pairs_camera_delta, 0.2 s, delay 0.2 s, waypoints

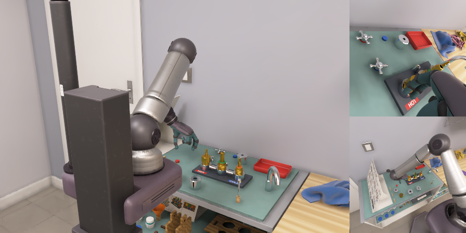R 47 140 1494, 1 95 31, 100 2 -9, 60, tips 15 9 124, 24 84 125, 6 84 126, -10 40 66, -21 39 59. Base. Camera 724, -1 -95 -32

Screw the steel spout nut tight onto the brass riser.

position x=-25 y=+10 z=+11 rotation rx=-0.3 ry=-22.3 rz=-7.4 grip=+1 thumb thumb_x=+0 thumb_y=+0 thumb_z=+0 index index_x=+0 index_y=+0 index_z=+0 middle middle_x=+0 middle_y=+0 middle_z=+0 ring ring_x=+0 ring_y=+0 ring_z=+0 little little_x=+0 little_y=+0 little_z=+1
